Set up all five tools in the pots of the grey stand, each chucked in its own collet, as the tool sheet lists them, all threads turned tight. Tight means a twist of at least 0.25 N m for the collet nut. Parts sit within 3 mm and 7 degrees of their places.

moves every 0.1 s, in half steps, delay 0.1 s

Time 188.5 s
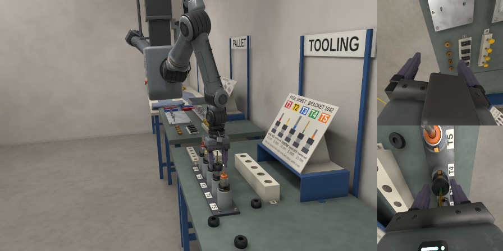C514 R525620547500600500405500468051e508477540 L459585814500600500597500476094e408475777

R500500500502392499500
R500500500500392500500
R500500500500392500500e525494514
R500500500500392500500
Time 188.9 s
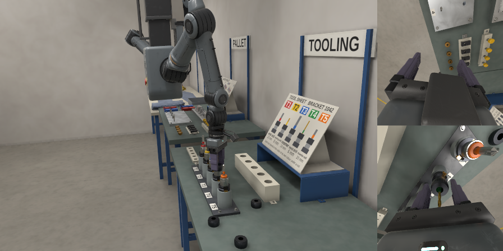C514 R525620547500600500459500409051e512476543 L459585814500600500597500476094e408475777

R500500500500392500500
R500500500500392500500e523496515
R500500500500392500500
R500500500500392500500
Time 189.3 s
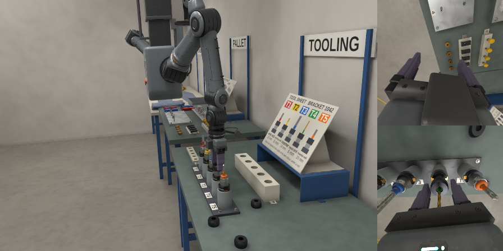C514 R525620547500600500549500413051e519475547 L460585814500600500597500476094e408475777

R500500500500392500500e523498515
R500500500500394500500
R500500500501392502500e526500518
R500500500501392502500
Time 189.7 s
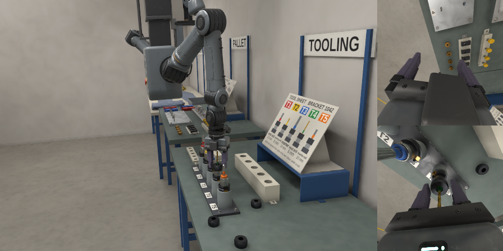C514 R525620547500600500597500477051e524475550 L460585814500600500597500476094e408475777

R500500500500398500460
R500500500500430500460e517500513
R500500500500466500460
R500500500502488499500
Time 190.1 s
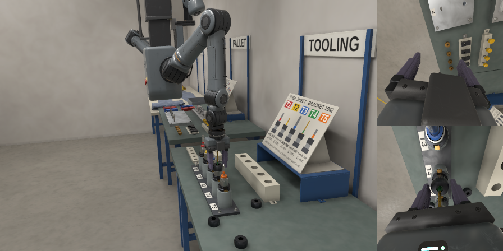C514 R525620547500600500595500530051e528475553 L460585814500600500597500476094e408476777

hold
R500500500500500500460
R500500500498500501490
R500500500500500500490
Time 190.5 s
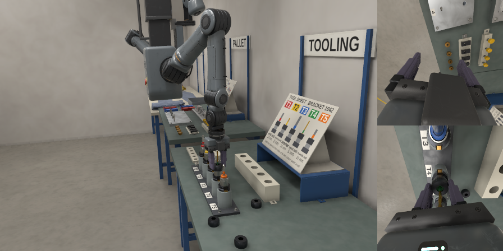C514 R525620547500600500595500532041e527475553 L459585814500600500597500476094e408476777

R500500500500500500490
hold
hold
R500500500500546500500
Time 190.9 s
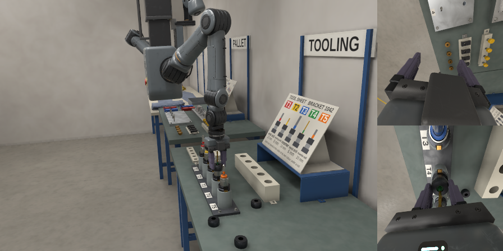C514 R525620547500600500595500532041e527475553 L459585814500600500597500476094e408476777

R500500500500592500500e482498486
R500500500500606500500
R502500499500608500500
R502500499500608500500e477500485
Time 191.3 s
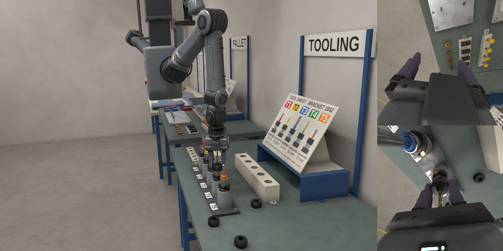C514 R525620547500600500591500458041e522475549 L459585814500600500597500476094e408475777

R502500499500608500500
R502500499500608500500
R502500499499608498500e479502485
R503500498499608498500
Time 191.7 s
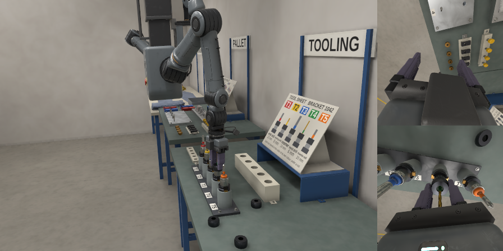C514 R524621547499600500531500405041e517475546 L459585814500600500597500476094e408475777

R503500498499608498500
R503500498499608498500
R503500498499608498500e482504489
R503500498499608498500
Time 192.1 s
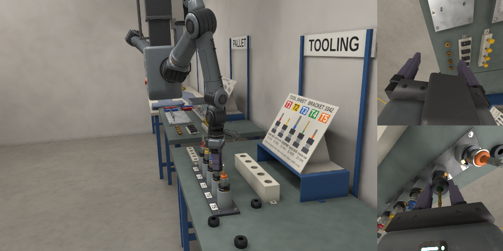C514 R524621547500600500460500408041e513476543 L459585814500600500597500476094e408475777

R502500496500608500500
R502500496500608500500
R502500496499608498500e483506490
R502500496497608500500
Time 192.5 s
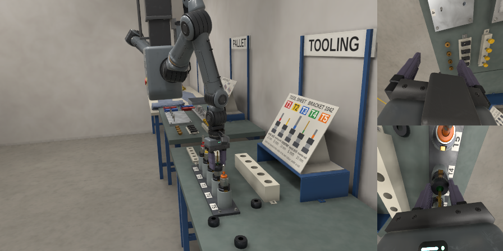C514 R525621547500600501403500477041e508477540 L459585814500600500597500476094e408475777

R502500496498608501500
R502500496500608500500
R500500497499608498500
R500500497499608498500e485506493
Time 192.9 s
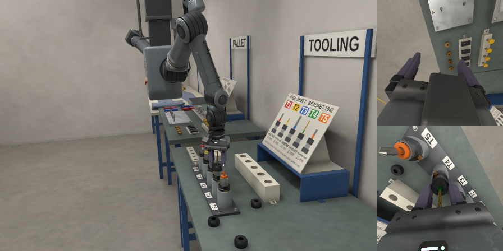C514 R525621547500600501412499547041e504478538 L459585814500600500597500476094e408475777

R499500496500608500500
R500500497500608500500
R500500497498608501500
R500500497498608501500
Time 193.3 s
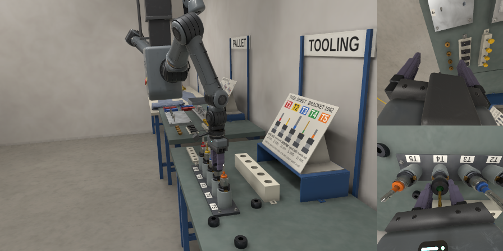C514 R525621547500600500485500599041e500481536 L459585814500600500597500476094e408475777

R499500498499608498500
R499500498499608498500e489504495
R499500498500600500510
R499500498500570500500
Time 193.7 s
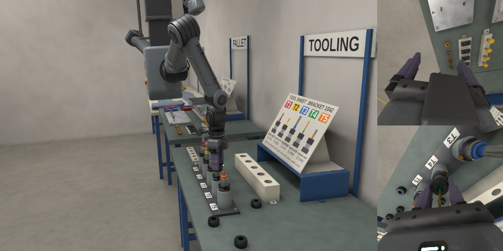C514 R525621547500600500553500585041e497482534 L459585814500600500597500476094e408475777

R499500498500536500500
hold
R501500502500502500500
hold
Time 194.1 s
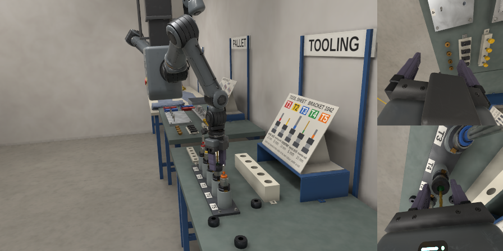C514 R525621547500600500572500569051e496482534 L460585814500600500597500476094e408475777

hold
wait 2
R500500500500454500500
R500500500500408500500
R500500500500394500500
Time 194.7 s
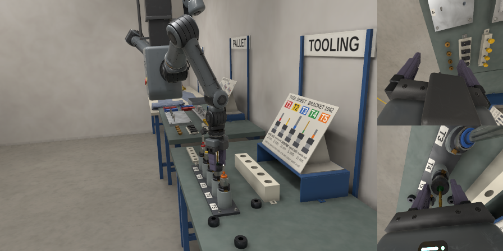C514 R525621547500600500562500578051e497482534 L459585814500600500597500476094e408475777

R500500500500392500500
R500500500500392500500
R500500500500392500500e520490510
R500500500500392500500
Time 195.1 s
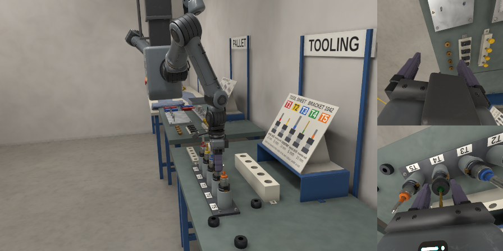C514 R525621547500600500485500599051e499481535 L460585814500600500597500476094e408475777

R500500500500392500500
R500500500500392500500
R500500500500392500500
R500500500500394500500e524492512
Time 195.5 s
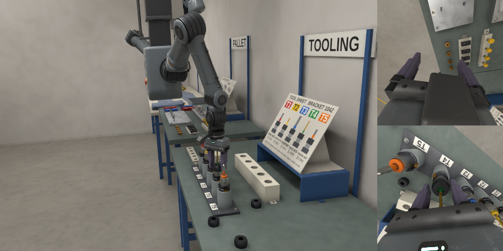C514 R525621547500600500412500547051e504479538 L459585814500600500597500476094e408475777

R500498500500394500500
R500500500500392500500
R500500500500392500500
R499500498499392498500
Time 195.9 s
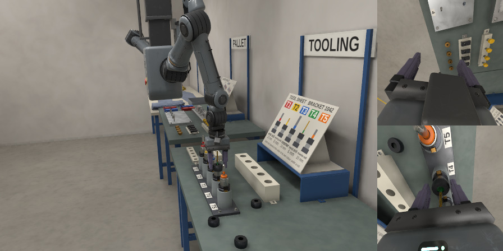C514 R525621547500600500405500467051e509477540 L460585814500600500597500476094e408475777

R500500500499392498500e523492515
R500500500500392500500
R501500502501392502500
R500500500500392500500
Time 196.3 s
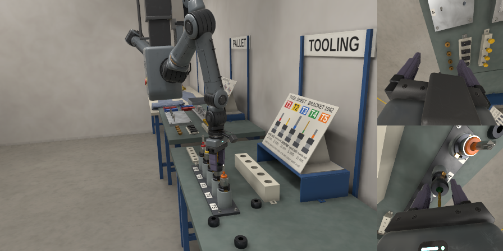C514 R525621547500600500451500413051e512476543 L460585814500600500597500476094e408476777

R499500498500392500500e525496514
R500500500500392500500
R501500502500392500500
R500500500500392500500e525498517
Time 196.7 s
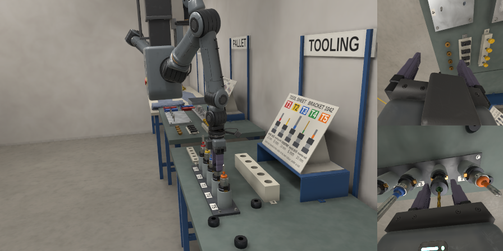C514 R525621547500600500540500409051e518475546 L460585814500600500597500476094e408475777

R500500500500394500500
R500500500500394500500
R500500500500392500500e525500517
R500500500500392500500
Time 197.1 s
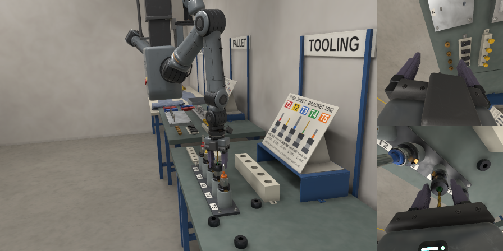C514 R525621547500600500594500467051e524475550 L460585814500600500597500476094e408475777

R500498500501398502460
R500500500501430502460
R500500500500466500460e510502507
R500500500500488500500
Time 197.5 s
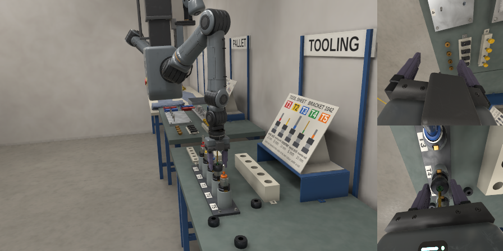C514 R525621547500600500596500527051e527475552 L460585814500600500597500476094e408475777

hold
R500500500500500500460
hold
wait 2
R500500500500546500500
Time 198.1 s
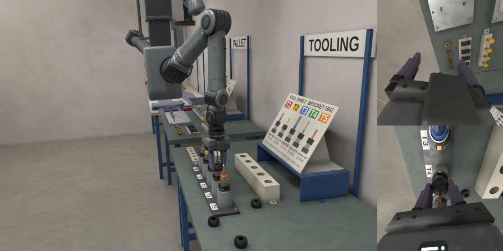C514 R525621547500600500595500532040e528475552 L459585814500600500597500476094e408475777

R500500500500592500500e479498485
R502500499500608500500
R502500499500608500500
R502500499499606498500e478500484
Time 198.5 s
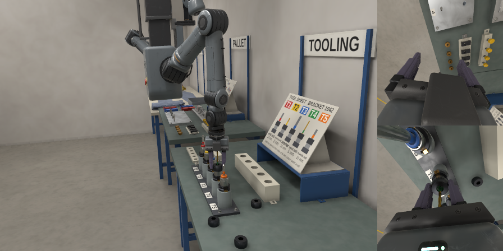C514 R525621547500600500597501477040e524475550 L459585814500600500597500476094e408475777

R502500499499606498500
R502500499500608500500
R503500498499608498500e478502487
R503500498499608498500
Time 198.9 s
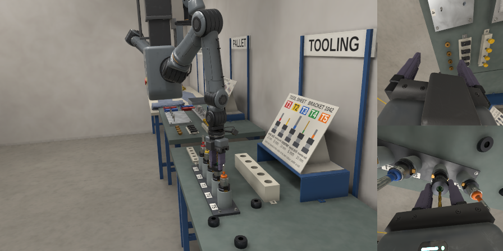C514 R524621547499600500550501414040e518475546 L459585814500600500597500476094e408475777

R503500498499608498500
R503500498499608498500
R503500498499608498500e482504489
R503500498500608500500
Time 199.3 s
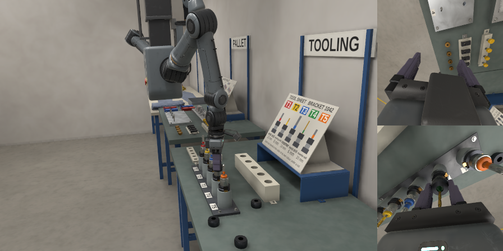C514 R524621547500600500461500408040e512476542 L459585814500600500597500476094e408475777

R502500496500610500500
R502500496499608498500
R502500496497608500500e483506490
R502500496498608501500
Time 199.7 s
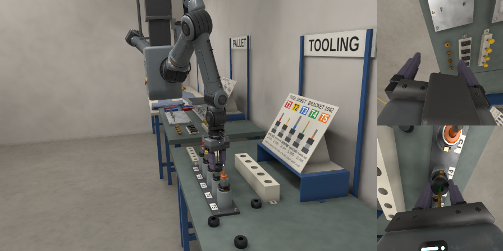C514 R525621547500600501410500457040e508477540 L459585814500600500597500476094e408475777

R502500496500608500500
R500500497499608498500
R500500497499608498500e484506492
R500500497500608500500
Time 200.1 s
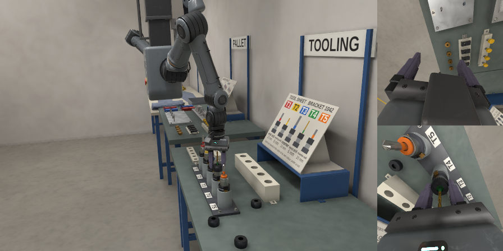C514 R525621547500600500407500537040e504479538 L459585814500600500597500476094e408475777

R500500497500608500500
R500500497500608500500
R500500497500608500500
R500500497498608501500e488506494
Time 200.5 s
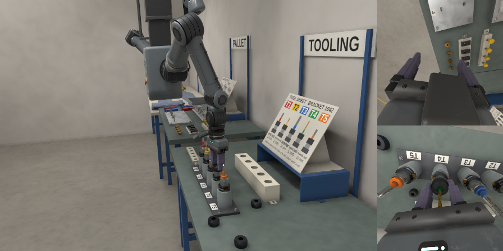C514 R525621547500600501474499597040e499481535 L459585814500600500597500476094e408475777

R499500498500608500500
R499500498500608500500
R499500498500602500511
R499500498500570500500
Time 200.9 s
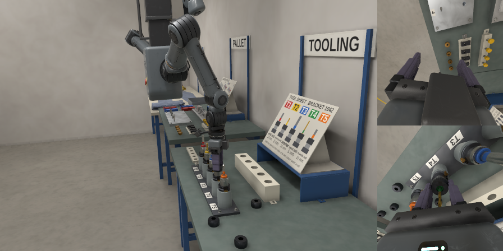C514 R525621547500600500553500585040e496483534 L460585814500600500597500476094e408475777

R499500498500534500500
R500500500500514500500
hold
hold
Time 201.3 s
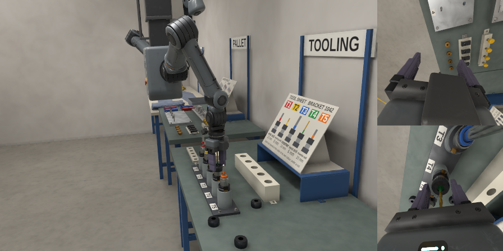C514 R525621547500600500573500569051e496483533 L459585814500600500597500476094e408475777

R500500500
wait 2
R500500500500456500500
R500500500500414500500e518492507
R500500500500400500500
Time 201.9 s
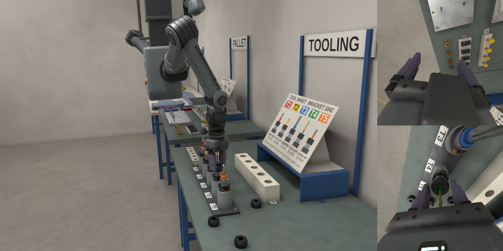C514 R525621547500600500555500583051e497482534 L459585814500600500597500476094e408475777

R500500500500398500500
R500500500500398500500
R500500500500398500500
R500500500500400500500
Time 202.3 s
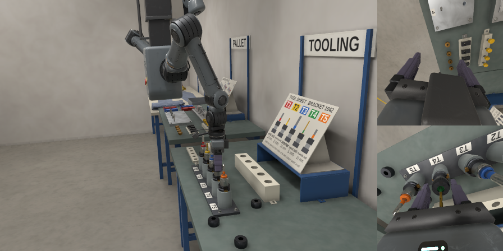C514 R525621547500600500481500598051e500481535 L459585814500600500597500476094e408475777

R500500500500400500500e520490510
R500500500500398500500
R500500500500398500500
R500500500500400500500
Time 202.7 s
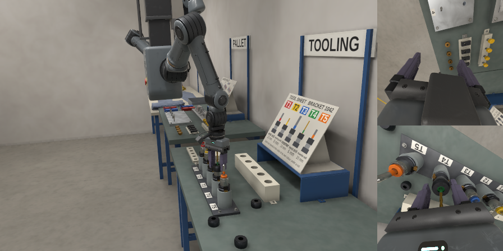C514 R525621547500600500418500557051e504479537 L460585814500600500597500476094e408475777

R500500500500398500500
R500500500500398500500e521492512
R500498500500404500460
R500500500500434500460
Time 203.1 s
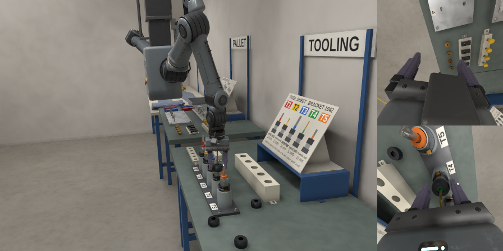C514 R525621547500600500401500484051e508478540 L460585814500600500597500476094e408475777

R500500500500466500460
hold
hold
R500500500500500500460
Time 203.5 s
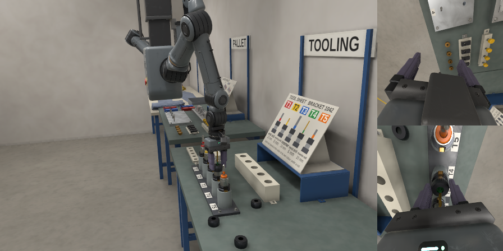C514 R525621547500600500408500461040e509478540 L460585814500600500597500476094e408475777

hold
hold
hold
R500500500500540500500
R500500500500582500500
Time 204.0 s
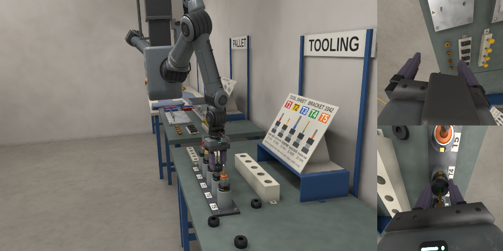C514 R525621547500600500404500472040e508478540 L460585814500600500597500476094e408475777

R500500500500596500500e486504491
R500500500500596500500
R501500502500596500500
R503500500500596500500
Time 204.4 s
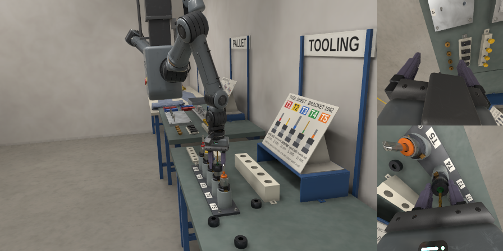C514 R524621547500600500410500544040e504479537 L459585814500600500597500476094e408475777

R503500500500596500500
R503500500499596498500e486504495
R504500499499596498500
R504500499499594498500
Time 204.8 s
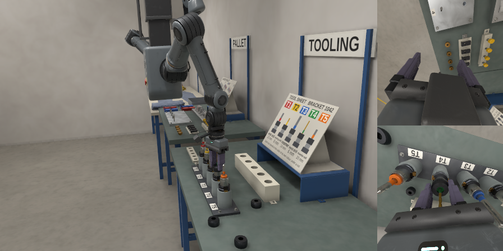C514 R524621547499600500454500589040e502480536 L459585814500600500597500476094e408475777

R504500499499586498500
R503500498499580498500
R503500498499578498500
R502500496500570500500
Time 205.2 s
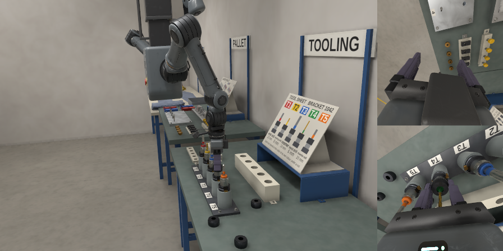C514 R525621547500600500516500599041e499482535 L460585814500600500597500476094e408476777

R499500498500542500500
R499500498500516500500
hold
hold
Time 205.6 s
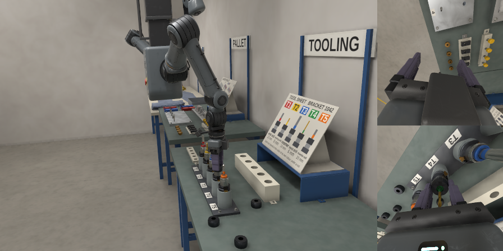C514 R525621547500600500540500592041e497482534 L460585814500600500597500476094e408476777

hold
R499500498500502500514
hold
hold
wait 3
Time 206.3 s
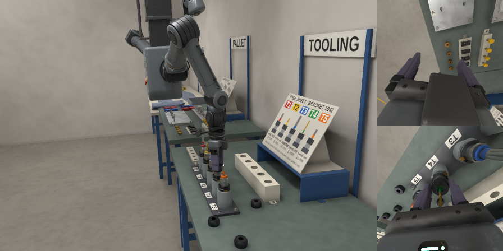C514 R525621547500600500541500591053e497482534 L460585814500600500597500476094e408476777

hold
hold
R500478500501490504500e504476512
R500452500503478508500
R500436500503470510500
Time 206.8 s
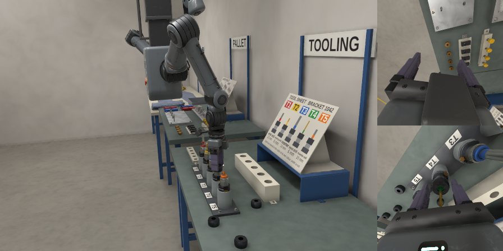C514 R525619547499600500538500592055e497481535 L459585814500600500597500476094e408475777

R500432500503466510500
R500430500503466510500
R499430496501466512507e483454535
R500442480501466512500e476478515
